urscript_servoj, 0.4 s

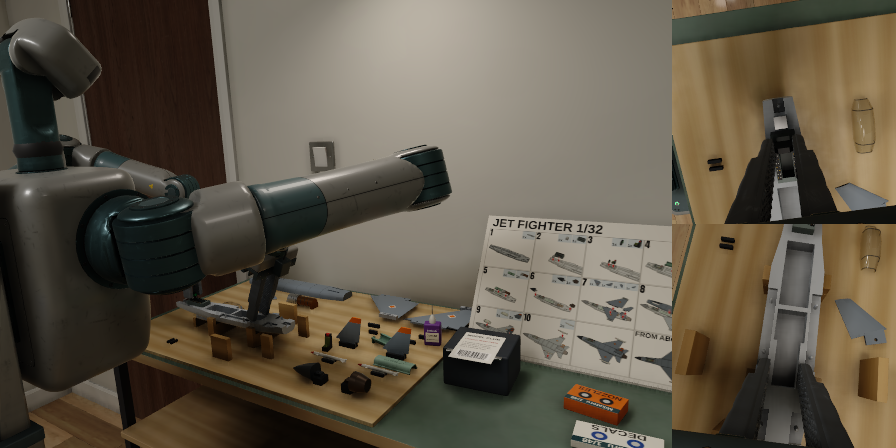R joints 97 27 -105 119 -92 54 2, 493 19 880, 0 38 -93, 100 -1 0, 30. L joints 109 48 -116 125 -86 74 -16, 494 242 895, 0 1 -100, 100 0 0, 19. Torso joints 647. Base. Camera -350 -816 1315, 80 57 -20, 57 -82 -6
servoj([1.6880, 0.4752, -1.8373, 2.0847, -1.6045, 0.9463, 0.0406]) # right
rq_move(195) # right
servoj([1.9088, 0.8407, -2.0295, 2.1816, -1.5069, 1.2866, -0.2860]) # left
rq_move(216) # left
set_torso([0.647])
set_base([0.000, 0.000, 0.0000])

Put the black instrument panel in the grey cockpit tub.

servoj([1.6846, 0.4733, -1.8402, 2.0830, -1.6088, 0.9454, 0.0405]) # right
servoj([1.8951, 0.8341, -2.0360, 2.1809, -1.5247, 1.2834, -0.2765]) # left
rq_move(222) # left
set_base([0.000, 0.000, 0.0005])
